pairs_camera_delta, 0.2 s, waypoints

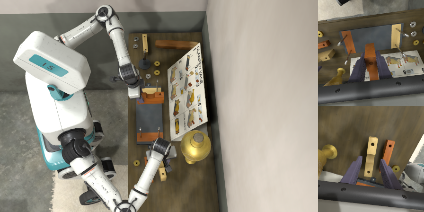R 9 274 1699, -1 42 91, -98 19 -10, 50. L -85 -40 1696, 17 39 91, -6 -91 40, 26. Base. Camera 1769, 2 -41 -91

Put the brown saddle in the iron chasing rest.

R: position x=+0 y=+0 z=-1 rotation rx=+0.1 ry=+0.0 rz=+0.0 | L: position x=+2 y=+85 z=-17 rotation rx=-0.4 ry=+0.4 rz=+0.1 grip=-26 | base forward=+0 left=+0 turn_left=+0.0
